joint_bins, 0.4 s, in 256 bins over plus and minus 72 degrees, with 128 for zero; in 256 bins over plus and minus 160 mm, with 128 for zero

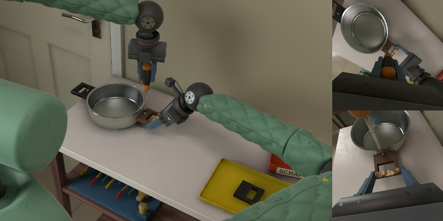R joints 89 31 -98 102 -74 42 -30, 754 106 47, -1 68 -73, 100 1 0, 66. L joints -57 143 61 105 113 -76 -98, 754 148 201, -1 0 -100, 40 -92 -1, 28. Torso joints 546. Base. Camera -202 -455 972, 68 38 -62, 51 -86 4

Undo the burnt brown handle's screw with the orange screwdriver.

128 128 128 128 128 128 128 131 133 130 121 128 132 132 207 0 128 128 128 128
